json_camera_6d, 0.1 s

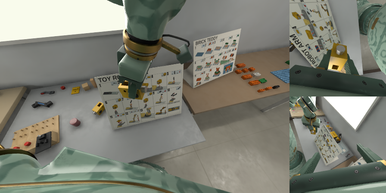R 309 -201 141, -75 -1 66, 16 -97 17, 110. L -29 -23 288, -18 55 82, -29 77 -58, 38. Base. Head 13 55. Camera 556, 0 -58 -82
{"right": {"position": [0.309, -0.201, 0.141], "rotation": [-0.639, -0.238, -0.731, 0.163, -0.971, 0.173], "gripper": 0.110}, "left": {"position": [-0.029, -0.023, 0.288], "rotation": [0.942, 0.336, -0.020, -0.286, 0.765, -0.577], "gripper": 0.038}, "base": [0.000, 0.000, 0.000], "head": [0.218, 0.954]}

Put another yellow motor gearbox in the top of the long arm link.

{"right": {"position": [0.309, -0.201, 0.141], "rotation": [-0.640, -0.238, -0.731, 0.163, -0.971, 0.173], "gripper": 0.110}, "left": {"position": [-0.035, -0.060, 0.281], "rotation": [0.888, 0.448, -0.107, -0.432, 0.729, -0.532], "gripper": 0.027}, "base": [0.000, 0.000, 0.000], "head": [0.219, 0.954]}
